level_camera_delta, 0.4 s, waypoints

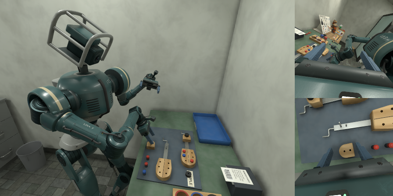R 30 602 737, 49 87 -6, -12 0 -99, 72. L 15 330 898, -6 7 -100, -96 -27 3, 110. Base. Camera 678, 0 40 92, 100 0 0

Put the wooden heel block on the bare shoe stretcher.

R492545498 B500500500
